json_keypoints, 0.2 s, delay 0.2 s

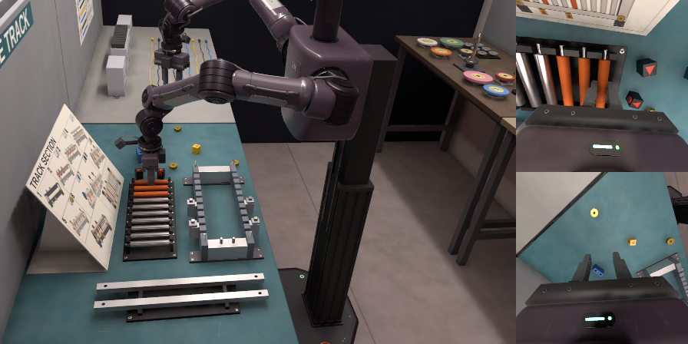R 474 -314 218, 0 0 -100, -86 50 0, 40. L 547 5 30, 0 0 -100, 0 -100 0, 17. Base. Camera 499 1299 898, -18 -82 -53, -98 17 8
{"right": {"points": [473.7, -314.7, 338.3, 499.8, -329.2, 218.3, 448.0, -299.1, 218.4]}, "left": {"points": [546.3, 5.4, 150.0, 546.7, -13.1, 30.0, 546.6, 23.5, 30.0]}, "base": [0.0, 0.0, 0.000]}

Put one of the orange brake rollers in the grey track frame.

{"right": {"points": [474.0, -314.8, 338.2, 500.0, -329.3, 218.1, 448.2, -299.2, 218.2]}, "left": {"points": [529.9, 16.1, 197.7, 530.3, 5.7, 77.7, 530.3, 26.2, 77.7]}, "base": [-0.1, 0.2, 0.000]}
